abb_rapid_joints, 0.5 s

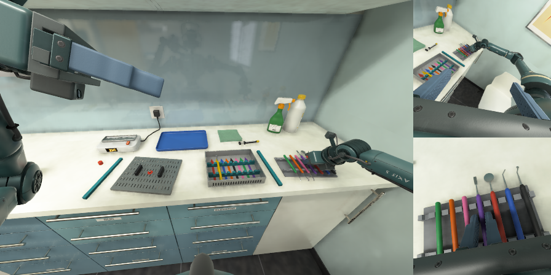R joints 55 71 -63 86 -112 48 20, 567 -474 25, 59 -2 -81, -3 -100 0, 13. L joints 73 33 -14 126 -76 87 31, 326 73 418, 21 -89 -41, -90 -33 27, 110. Torso joints 421. Base. Head -1 34. Camera 118 -2 468, 83 -2 -55, -3 -100 0
T_ROB_R: MoveAbsJ [55.0,71.3,-63.4,86.0,-111.7,48.0,19.6], vmax, fine, tool0;
T_ROB_R: g_MoveTo 13.5;
T_ROB_L: MoveAbsJ [73.0,33.5,-13.9,125.7,-75.8,87.4,30.8], vmax, fine, tool0;
T_ROB_L: g_MoveTo 110.0;
Set_torso [420.8];
Set_base [0.0,0.0,0.0];
Set_head [-1.5,33.6];

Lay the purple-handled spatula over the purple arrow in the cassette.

T_ROB_R: MoveAbsJ [56.2,72.2,-62.6,87.6,-111.4,49.8,19.9], vmax, fine, tool0;
T_ROB_R: g_MoveTo 0.0;
T_ROB_L: MoveAbsJ [73.0,33.5,-13.8,125.8,-75.8,87.4,30.8], vmax, fine, tool0;
Set_base [-0.1,0.1,0.0];
Set_head [-1.3,33.5];
